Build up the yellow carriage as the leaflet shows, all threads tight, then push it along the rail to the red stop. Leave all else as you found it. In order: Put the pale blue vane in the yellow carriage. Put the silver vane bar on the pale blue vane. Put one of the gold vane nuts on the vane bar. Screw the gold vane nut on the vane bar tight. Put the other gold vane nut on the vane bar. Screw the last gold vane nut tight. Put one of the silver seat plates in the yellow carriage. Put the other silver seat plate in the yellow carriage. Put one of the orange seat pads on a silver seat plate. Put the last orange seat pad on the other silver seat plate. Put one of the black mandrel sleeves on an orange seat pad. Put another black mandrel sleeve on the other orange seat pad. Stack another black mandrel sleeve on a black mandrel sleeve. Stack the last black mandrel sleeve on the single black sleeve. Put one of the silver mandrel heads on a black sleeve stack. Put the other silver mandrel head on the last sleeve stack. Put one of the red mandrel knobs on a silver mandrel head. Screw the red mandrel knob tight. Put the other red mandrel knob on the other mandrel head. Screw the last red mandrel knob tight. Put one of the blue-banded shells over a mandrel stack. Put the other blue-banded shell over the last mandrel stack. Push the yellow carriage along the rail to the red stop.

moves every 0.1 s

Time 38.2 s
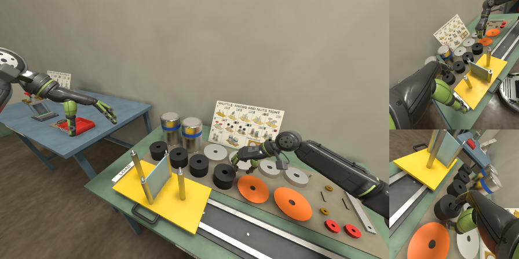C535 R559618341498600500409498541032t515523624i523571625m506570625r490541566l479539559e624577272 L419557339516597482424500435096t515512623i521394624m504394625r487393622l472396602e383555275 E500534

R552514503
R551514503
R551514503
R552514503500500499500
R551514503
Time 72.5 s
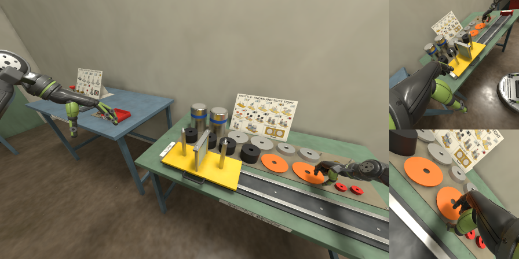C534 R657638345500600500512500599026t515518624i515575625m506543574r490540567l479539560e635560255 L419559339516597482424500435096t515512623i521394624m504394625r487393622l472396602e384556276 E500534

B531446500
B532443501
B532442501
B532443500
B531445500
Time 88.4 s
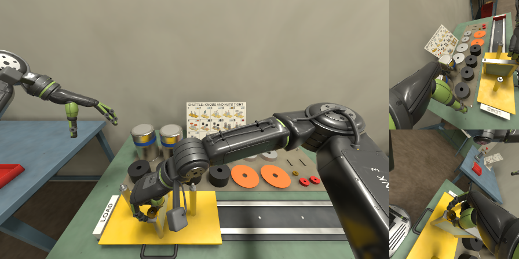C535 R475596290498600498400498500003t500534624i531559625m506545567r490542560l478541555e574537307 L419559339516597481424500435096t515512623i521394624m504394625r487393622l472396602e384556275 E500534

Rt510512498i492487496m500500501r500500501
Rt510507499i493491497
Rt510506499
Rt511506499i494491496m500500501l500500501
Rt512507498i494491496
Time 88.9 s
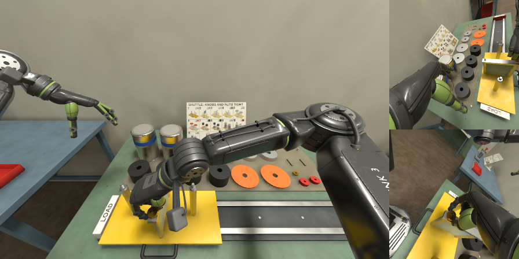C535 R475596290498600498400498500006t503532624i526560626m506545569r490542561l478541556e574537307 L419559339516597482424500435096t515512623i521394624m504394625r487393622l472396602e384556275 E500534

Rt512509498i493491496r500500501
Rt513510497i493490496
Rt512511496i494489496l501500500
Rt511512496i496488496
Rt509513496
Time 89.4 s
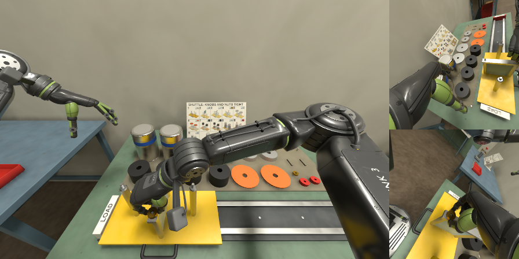C535 R475596291498600498400498500012t514528624i516564626m506545569r490542562l479541556e574537307 L419559339516597481424500435096t515512623i521394624m504394625r487393622l472396602e384556275 E500534

Rt504499500i498502500
Rt503496500i499505500
Rt500496500
Rt495497500i505503500
Rt487501500i512498500
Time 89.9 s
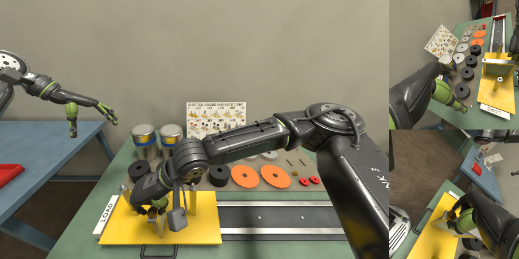C535 R475596290498600498400498500018t513523624i517569626m506545569r490542562l479541556e574537307 L419559339516597482424500435096t515512623i521394624m504394625r487393622l472396602e384556275 E500534

Rt483506500i515494500
Rt486509500i512492500
Rt495510499i504491499
Rt505512499i497489498
Rt510513498i493487496
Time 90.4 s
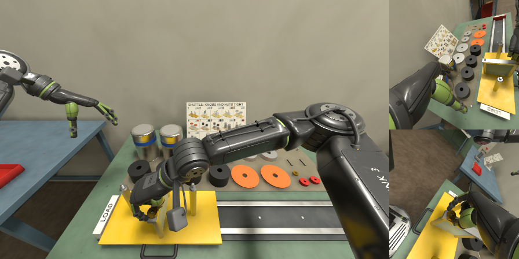C535 R475596290498600498400498500002t500535624i530559625m506545569r490542562l479541556e574537307 L419559339516597481424500435096t515512623i521394624m504394625r487393622l472396602e384556275 E500534

Rt511507500i494490497
Ri494491497
Rt511506499
Rt511506498i493491496
Rt512507497i493491496
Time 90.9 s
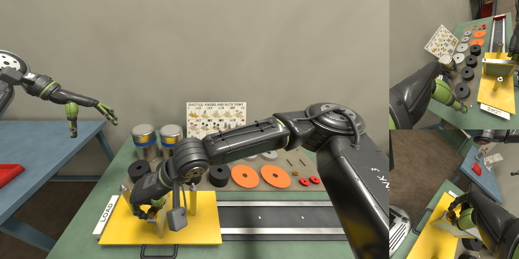C535 R475596290498600498400498500006t504532624i526561626m506545569r490542562l479541556e574537307 L419559339516597481424500435096t515512623i521394624m504394625r487393622l472396602e384556275 E500534

Rt513508497i493491496
R502499499t512510497i493489496
Rt512512497
Ri497488496
Rt504499500i498501500
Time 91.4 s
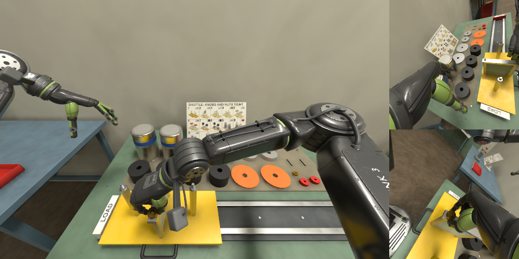C535 R475596291498600498400498500012t515528625i516565626m506545569r490542562l479541556e574537307 L419559339516597481424500435096t515512623i521394624m504394625r487393622l472396602e384556275 E500534

Rt503496500i499504500
Rt502495500i499504500
Rt497496499i502503499
Rt490500499i509500499
Rt483505500i514496500
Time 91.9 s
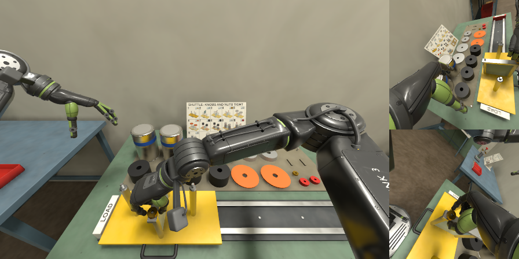C535 R475596291498600498400498500018t510524624i521568625m506545569r490542562l479541556e574537307 L419559339516597482424500435096t515512623i521394624m504394625r487393622l472396602e384556275 E500534

Rt484508500i515493500
Rt491509500i508492500
Rt502511499i500490498
Rt509513499i494487497
Rt510512499i492487497
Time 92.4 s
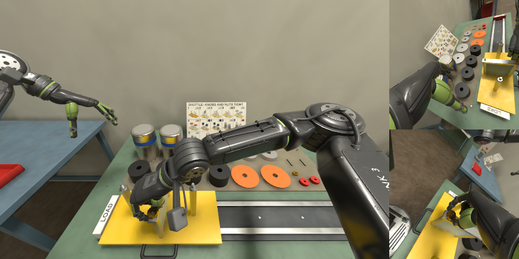C535 R475596291498600498400498500002t501535624i530559625m506545569r490542562l479541556e574537307 L419559339516597481424500435096t515512623i521394624m504394625r487393622l472396602e384556275 E500534

Rt510506500i493490498
Rt511506499i493491496
Rt512506499i494491496
Rt513507497i494491495
Rt513508497i493490496
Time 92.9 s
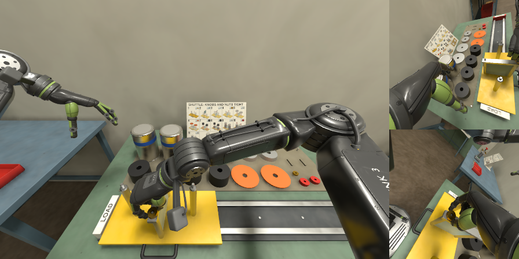C535 R475596291498600498400498500007t505531624i525563626m506545569r490542562l479541556e574537307 L419559339516597481424500435096t515512623i521394624m504394625r487393622l472396602e384556275 E500534

Rt513509497i493489496
Rt512511497i494488496
Rt510512496i496487496
Rt509513496
Rt504497500i499502500
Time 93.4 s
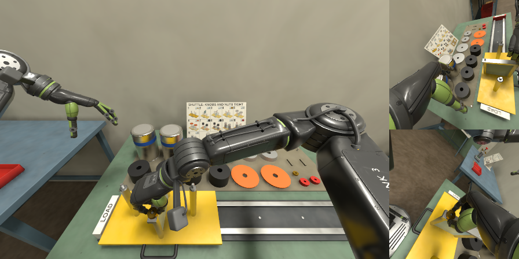C535 R475596291498600498400498500011t515528624i515565626m506545569r490542562l479541556e574537307 L419559339516597481424500435096t515512623i521394624m504394625r487393622l472396602e384556275 E500534

Rt502495500i499505500
Rt500495500i501504500
R501499498t493497500i506502500
Rt486502500i513497500
Rt483507500i515493500
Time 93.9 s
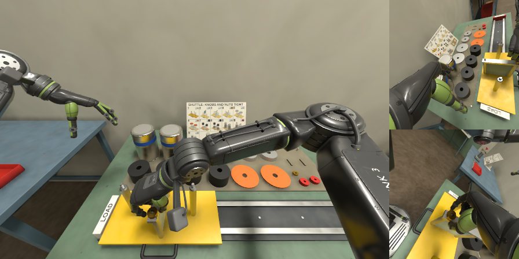C535 R475596291498600498400498500017t506524624i524568626m506545569r490542562l479541556e574537307 L419559339516597482424500435096t515512623i521394624m504394625r487393622l472396602e384556275 E500534

Rt488509500i511492500
Rt498510500i503491499
Rt506512499i495488497
Rt510513498i493487496
Rt510507499i494490497
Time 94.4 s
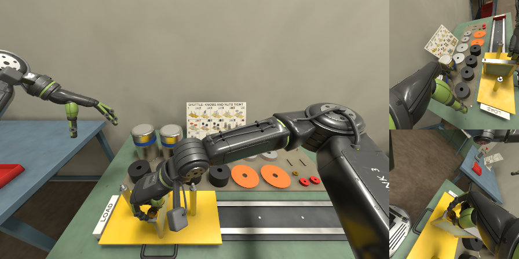C535 R475596290498600498400498500002t501535624i529559625m506545569r490542562l479541556e574537307 L419559339516597481424500435096t515512623i521394624m504394625r487393622l472396602e384556275 E500534

Rt510506499i494491497
Rt511506499
Rt511507498i493491496
Rt512508498i493491496
Rt512509497i492490496
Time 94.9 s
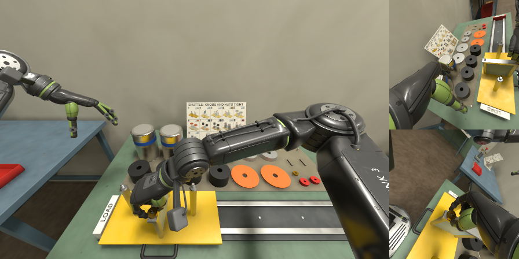C535 R475596291498600498400498500008t507530624i523563626m506545569r490542562l479541556e574537307 L419559339516597481424500435096t515512623i521394624m504394625r487393622l472396602e384556275 E500534

Rt512510497i493489496
Rt511512496i495488496
Rt509513496
Rt504499499i498501499
Rt502496500i499504500
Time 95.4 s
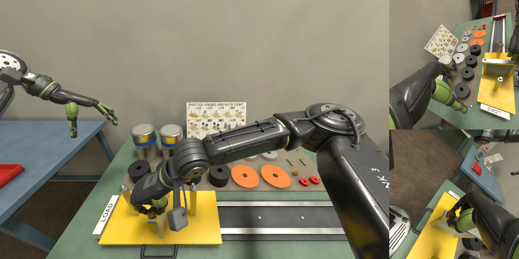C535 R475596291498600498400498500013t516527624i515566626m506545569r490542562l479541556e574537307 L419559339516597481424500435096t515512623i521394624m504394625r487393622l472396602e384556275 E500534

Rt500495500i499505500
Rt495497500i503503500
Rt488500500i510499500
Rt484506500i516494500
Rt485508500i514492500
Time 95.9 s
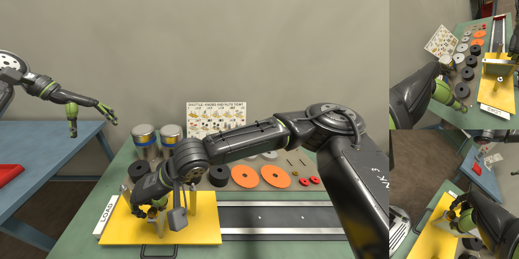C535 R475596291498600498400498500014t503526625i527566626m506545569r490542562l479541556e574537307 L419559339516597481424500435096t515512623i521394624m504394625r487393622l472396602e384556275 E500534

Rt494510499i507491499
Rt503511499i498489498
Rt510513499i493487497
Rt511508500
Ri493491497
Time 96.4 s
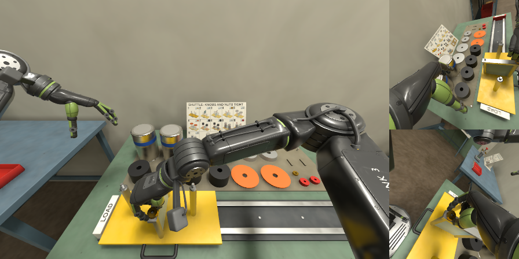C535 R475596291498600498400498500003t502534624i530559626m506545569r490542562l479541556e574537307 L419559339516597481424500435096t515512623i521394624m504394625r487393622l472396602e384556275 E500534

Rt511506499
Rt511507498i493491496
Rt512508497i493490495
Rt512509497i493490495
Rt512510496i493489495
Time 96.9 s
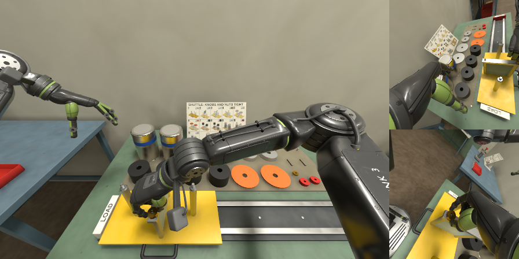C535 R475596291498600498400498500010t509530624i522564626m506545569r490542562l479541556e574537307 L419559339516597481424500435096t515512623i521394624m504394625r487393622l472396602e384556275 E500534

Rt511511496i494488496
Rt509512496
Rt503499500i497500500
Rt502497500i499503500
Rt501495500i499504500
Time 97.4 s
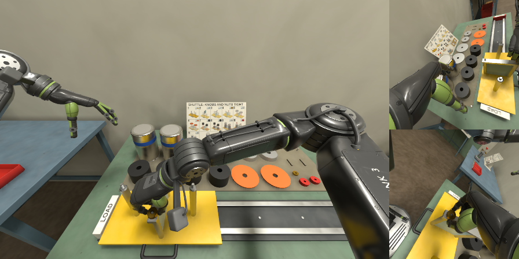C535 R475596290498600498400498500015t516526624i515567626m506545569r490542562l479541556e574537307 L419559339516597481424500435096t515512623i521394624m504394625r487393622l472396602e384556275 E500534

Rt498496500i501503500
Rt491498500i508501500
Rt485503500i514496500
Rt483508500i515493500
Rt490509500i510492500
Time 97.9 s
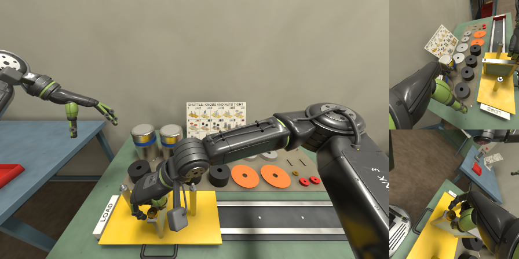C535 R475596291498600498400498500012t500527625i530564626m506545569r490542562l479541556e574537307 L419559339516597481424500435096t515512623i521394624m504394625r487393622l472396602e384556275 E500534

Rt499511499i501490498
Rt508513499i495488497
Rt510512498i492487496
Rt510507500i493490497
Rt511506499i494491497
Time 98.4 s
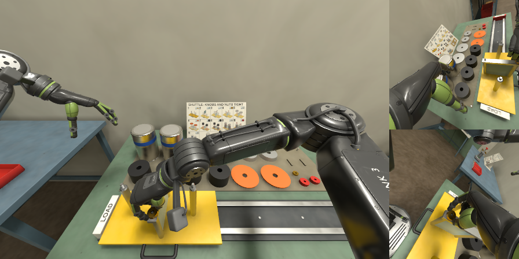C535 R475596290498600498400498500003t501534624i528560626m506545569r490542562l479541556e574537307 L419559339516597481424500435096t515512623i521394624m504394625r487393622l472396602e384556275 E500534

Ri494491496
Rt512507498i493491496
Rt513508497i493490496
Rt513509497i493490496
Rt513511497i494488496
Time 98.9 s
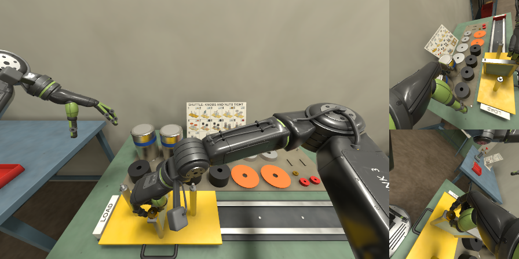C535 R475596291498600498400498500010t509529624i520564626m506545569r490542562l479541556e574537307 L419559339516597481424500435096t515512623i521394624m504394625r487393622l472396602e384556275 E500534

Rt511512496i495488496
hold
Rt503498500i498501500
Rt502495500i499504500
Rt501495500i500504500
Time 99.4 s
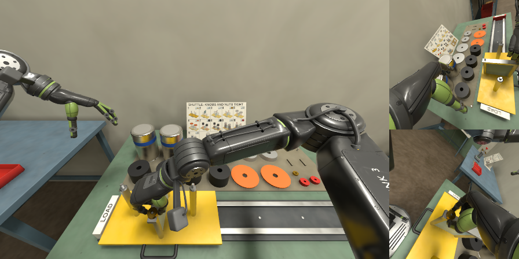C535 R475596290498600498400498500016t516525624i515567626m506545569r490542562l479541556e574537307 L419559339516597481424500435096t515512623i521394624m504394625r487393622l472396602e384556275 E500534

R501499498t495497500i505502500
Rt487501500i512498500
Rt483506500i516494500
Rt486509499i512492499
Rt495510500i504491499
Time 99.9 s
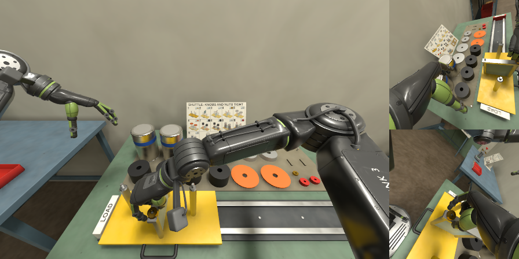C535 R475596290498600498400498500009t498530624i531562626m506545569r490542562l479541556e574537307 L419559339516597481424500435096t515512623i521394624m504394625r487393622l472396602e384556275 E500534

Rt505512499i497489497
Rt510513499i493487497
Rt511507499i494490497
Ri494491497
Rt511506499i494491496
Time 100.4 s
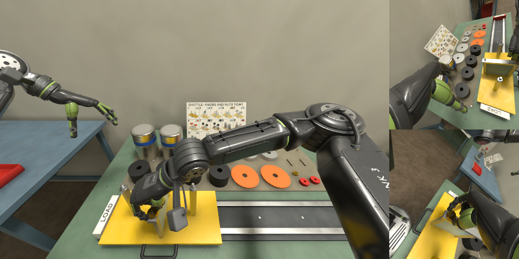C535 R475596290498600498400498500003t502534624i529559626m506545569r490542562l479541556e574537307 L419559339516597481424500435096t515512623i521394624m504394625r487393622l472396602e384556275 E500534

Rt511507498i493491496
Rt512507498i492491496
Rt512508497i492491496
Rt512510497i493489496
Rt511512496i495488496
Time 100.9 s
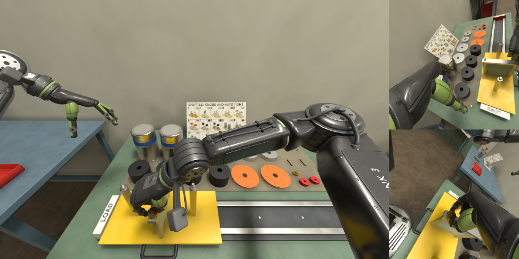C535 R475596290498600498400498500011t511528624i518564626m506545569r490542562l479541556e574537307 L419559339516597481424500435096t515512623i521394624m504394625r487393622l472396602e384556275 E500534

Rt510513496
Rt504499500i498501500
Rt502497500i499504500
Rt501495500i499505500
Rt497497499i503503499
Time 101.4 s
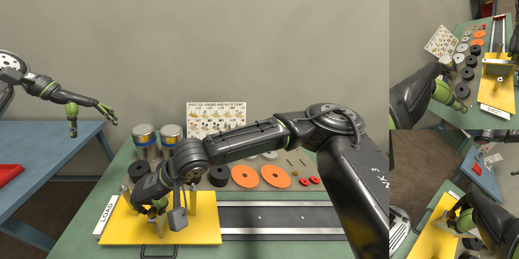C535 R475596290498600498400498500017t516524624i515568626m506545569r490542562l479541556e574537307 L419559339516597482424500435096t515512623i521394624m504394625r487393622l472396602e384556275 E500534

Rt490499500i509500500
Rt484505500i515495500
Rt484508500i515492500
Rt491509499i508491499
Rt501511499i499490498
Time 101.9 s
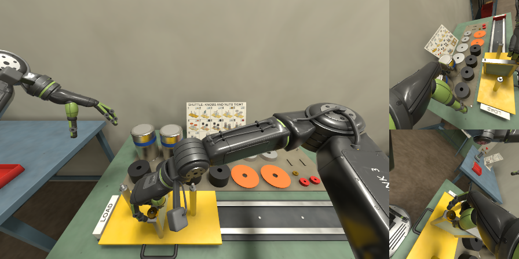C535 R475596290498600498400498500007t498531624i532561625m506545569r490542562l479541556e574537307 L419559339516597481424500435096t515512623i521394624m504394625r487393622l472396602e384556275 E500534

Rt508513499i493488497
Rt510512499i492487497
Rt511506500i494490497
Ri494491497
Rt512506499i494491496
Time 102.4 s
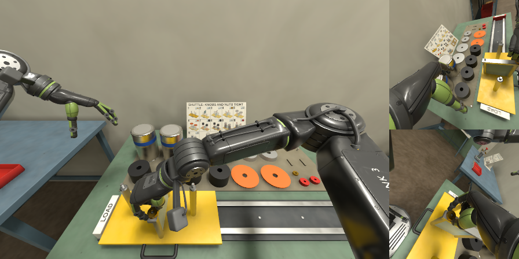C535 R475596291498600498400498500005t503533625i528560626m506545569r490542562l479541556e574537307 L419559339516597481424500435096t515512623i521394624m504394625r487393622l472396602e384556275 E500534

Rt512508498i493491496
Rt512509497i493490496
Rt512510496i492489495
Rt511511496
Rt510512496i496487496
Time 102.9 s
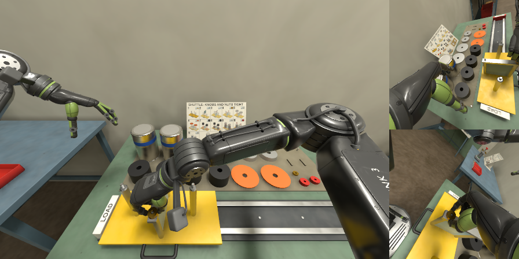C535 R475596291498600498400498500011t513528624i517564626m506545569r490542562l479541556e574537307 L419559339516597481424500435096t515512623i521394624m504394625r487393622l472396602e384556275 E500534

Ri499487496
Rt503497500i499502500
Rt501495500i499505500
Rt499495500i501504500
Rt492498500i506502500
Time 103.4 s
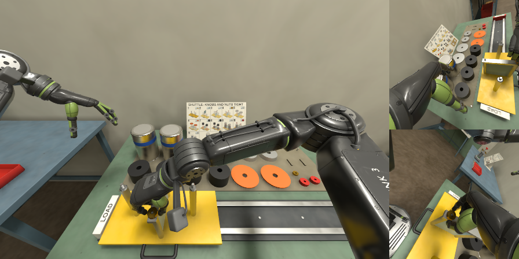C535 R475596290498600498400498500018t516524624i515569626m506545569r490542562l479541556e574537307 L419559339516597482424500435096t515512623i521394624m504394625r487393622l472396602e384556275 E500534

Rt486502500i513497500
Rt483507500i515493500
Rt488509500i511492500
Rt497510500i502491499
Rt506512499i495488497
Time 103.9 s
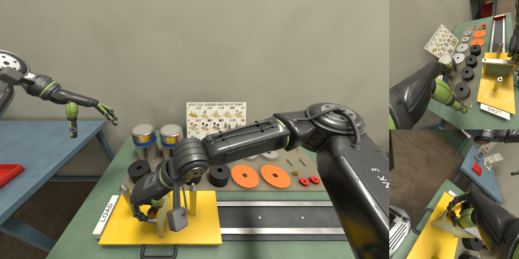C535 R475596290498600498400498500004t499533625i531560626m506545569r490542562l479541556e574537307 L419559339516597481424500435096t515512623i521394624m504394625r487393622l472396602e384556275 E500534

Rt511513498i493487496
Rt511507499i494490497
Rt511506499
Rt511506499i493491497
Rt512507498i493491496
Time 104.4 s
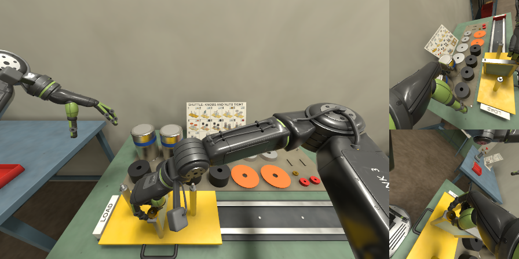C535 R475596290498600498400498500006t503532624i527561626m506545569r490542562l479541556e574537307 L419559339516597481424500435096t515512623i521394624m504394625r487393622l472396602e384556275 E500534

Rt512508497i492491495
Rt513510497i493490496
Rt513511497i494489496
Rt511512496i496488496
Rt509513496
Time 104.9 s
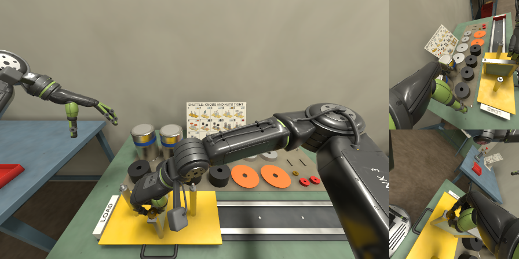C535 R475596291498600498400498500011t513528624i516565626m506545569r490542562l479541556e574537307 L419559339516597481424500435096t515512623i521394624m504394625r487393622l472396602e384556275 E500534

R501499498t504498500i498501500
Rt503495500i499504500
Rt501495500i499504500
Rt496497500i503503500
Rt488501500i510499500
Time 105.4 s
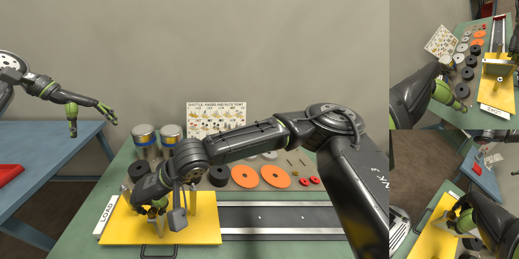C535 R475596290498600498400498500019t514523624i517569626m506545569r490542562l479541556e574537307 L419559339516597482424500435096t515512623i521394624m504394625r487393622l472396602e384556275 E500534

Rt483506500i515495500
Rt485508500i514492500
Rt494509499i507491499
Rt503511499i498489498
Rt510513498i493487496
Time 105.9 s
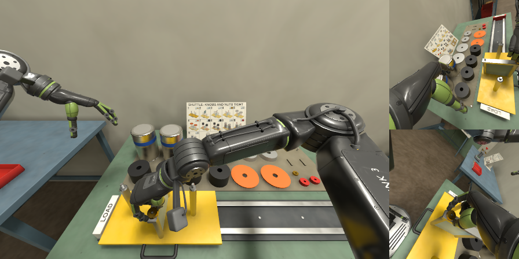C535 R475596290498600498400498500002t500535624i530559625m506545569r490542562l479541556e574537307 L419559339516597481424500435096t515512623i521394624m504394625r487393622l472396602e384556275 E500534

Rt511508500i493490497
hold
Rt511506499i494491497
Rt511507498i493491496
Rt512507497i493491496
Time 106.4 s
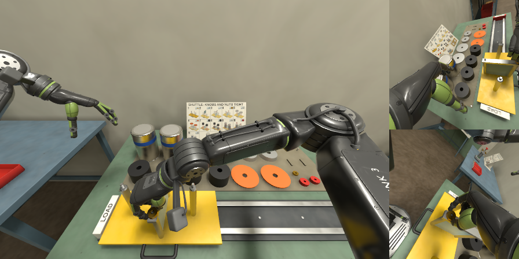C535 R475596291498600498400498500006t504532624i526561626m506545569r490542562l479541556e574537307 L419559339516597481424500435096t515512623i521394624m504394625r487393622l472396602e384556275 E500534

Rt512508497i492490496
Rt512510497i493490496
Rt511511496i494489496
Rt510513496
Rt504500500i498501500
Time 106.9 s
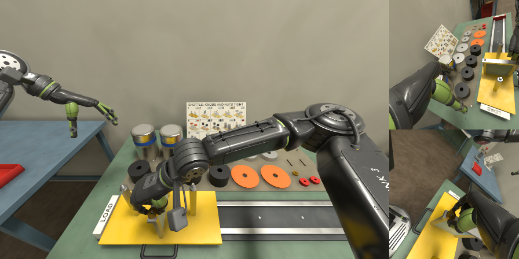C535 R475596291498600498400498500012t515528624i515564625m506545569r490542562l479541556e574537307 L419559339516597481424500435096t515512623i521394624m504394625r487393622l472396602e384556275 E500534

Rt502497500i499503500
Rt501495500i499505500
Rt498496500i501503500
Rt491499500i508501500
Rt485504500i514496500
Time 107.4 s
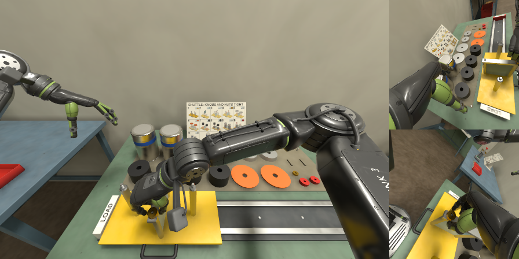C535 R475596290498600498400498500018t511523624i519569626m506545569r490542562l479541556e574537307 L419559339516597482424500435096t515512623i521394624m504394625r487393622l472396602e384556275 E500534

Rt484508500i516493500
Rt490509499i510492499
Rt499511499i501490498
Rt507512499i494488497
Rt510512499i492487497
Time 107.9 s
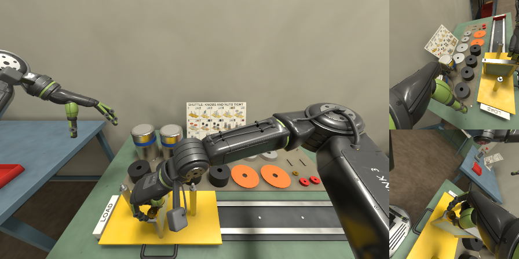C535 R475596290498600498400498500002t500535624i530559625m506545569r490542562l479541556e574537307 L419559339516597481424500435096t515512623i521394624m504394625r487393622l472396602e384556275 E500534

Rt511507500i494490498
Rt511506499i494491497
Rt512506499i494491496
Rt512507498i493491496
R502500499t512508497i492490495
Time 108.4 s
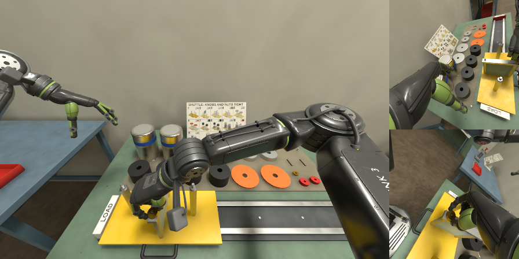C535 R475596291498600498400498500007t506531624i525562626m506545569r490542562l479541556e574537307 L419559339516597481424500435096t515512623i521394624m504394625r487393622l472396602e384556275 E500534

Rt512510497i492490496
Rt511511496
Rt510512496i496487496
hold
Rt503498500i498501500
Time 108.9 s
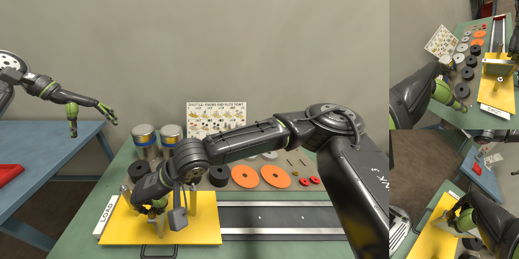C535 R476596291498600498400498500012t516528624i515565626m506545569r490542562l479541556e574537307 L419559339516597481424500435096t515512623i521394624m504394625r487393622l472396602e384556275 E500534

Rt501495500i499504500
Rt500495500i500504500
Rt494497500i505502500
Rt487501500i512499500
Rt483506500i515494500
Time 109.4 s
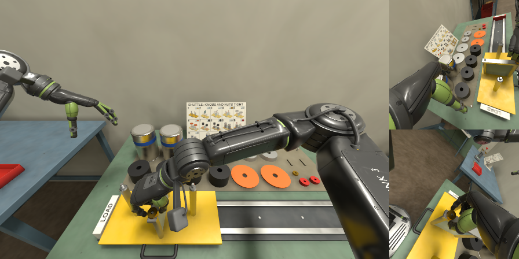C535 R475596291498600498400498500017t508524624i523568626m506545569r490542562l479541556e574537307 L419559339516597482424500435096t515512623i521394624m504394625r487393622l472396602e384556275 E500534

Rt487509500i512492500
Rt495510500i504491499
Rt505512499i497489497
Rt510513498i493487496
Rt511507499i494490497
